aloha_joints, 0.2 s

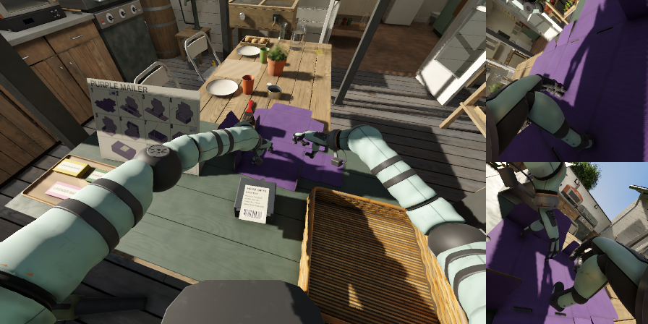R joints 37 44 -22 85 95 -57 -14, 581 -207 93, 18 28 -94, 67 67 33, 28, tips 13 11 90, 13 67 91, 5 37 63. L joints 82 6 -90 36 95 -34 7, 618 -78 13, 10 5 -99, -65 76 -2, 81, tips 14 9 102, 17 -89 104, 4 -88 105. Torso joints 258. Base. Head 0 45. Camera 127 0 579, 63 0 -78, 0 -100 0
[1.436, 0.110, -1.571, 0.622, 1.666, -0.597, 0.115, 1.00, 0.014, 0.009, 0.102, 0.017, -0.089, 0.104, 0.004, -0.088, 0.105, 0.643, 0.774, -0.389, 1.489, 1.656, -0.998, -0.248, 0.35, 0.013, 0.011, 0.090, 0.013, 0.067, 0.091, 0.005, 0.037, 0.063, 0.258, 0.000, 0.000, 0.000, -0.001, 0.780]

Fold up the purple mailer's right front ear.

[1.421, 0.082, -1.555, 0.567, 1.697, -0.621, 0.066, 0.87, 0.014, 0.007, 0.102, 0.017, -0.090, 0.104, 0.004, -0.083, 0.107, 0.675, 0.741, -0.326, 1.301, 1.728, -0.976, -0.523, 0.35, 0.013, 0.011, 0.090, 0.013, 0.067, 0.091, 0.005, 0.037, 0.063, 0.257, 0.000, 0.000, 0.000, 0.001, 0.779]
